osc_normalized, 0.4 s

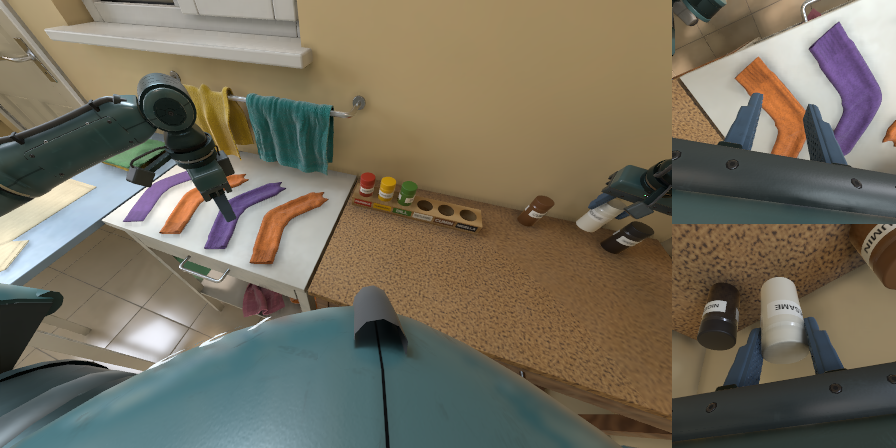R 566 -583 887, 36 -21 -91, 52 85 1, 41. L 400 287 934, 0 0 -100, 71 70 0, 43. Base. Camera 106 11 1272, 64 9 -76, 14 -99 0

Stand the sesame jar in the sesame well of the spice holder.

[-0.065, 0.256, 0.282, 0.000, -0.003, -0.147, 0.32, 0.000, 0.000, 0.000, 0.000, 0.000, 0.000, 0.22, 0.000, 0.000, 0.000]
